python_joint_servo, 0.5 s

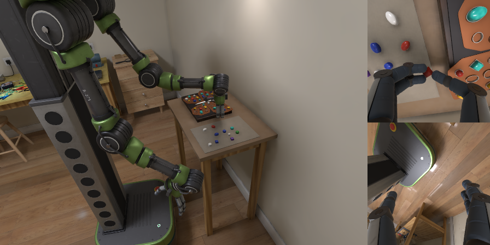R joints 17 0 57 15 -112 24, 257 -248 631, -29 8 -95, 73 -63 -28, 126, tips 0 -75 146, 12 74 147, -12 74 147. L joints -20 24 66 -38 -96 -81, 588 110 822, 0 -2 -100, 15 99 -2, 9, tips 0 14 129, 12 -12 130, -12 -11 130. Torso joints 675. Base. Camera 329 -868 1505, 5 81 -58, 99 -12 -9
right.servo_j([0.299, 0.001, 0.999, 0.265, -1.951, 0.413])
right.gripper.move(0.126)
right.move_thumb(0.000, -0.075, 0.146)
right.move_index(0.012, 0.074, 0.147)
right.move_middle(-0.012, 0.074, 0.147)
left.servo_j([-0.340, 0.411, 1.152, -0.669, -1.681, -1.416])
left.gripper.move(0.009)
left.move_thumb(0.000, 0.014, 0.129)
left.move_index(0.012, -0.012, 0.130)
left.move_middle(-0.012, -0.011, 0.130)
torso.move(0.675)
base.move(0.000, 0.000, 0.000)

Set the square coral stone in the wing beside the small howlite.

left.servo_j([-0.101, 0.378, 1.234, -0.644, -1.700, -1.463])
left.gripper.move(0.006)
left.move_thumb(0.000, 0.013, 0.128)
left.move_index(0.012, -0.011, 0.130)
left.move_middle(-0.012, -0.010, 0.130)
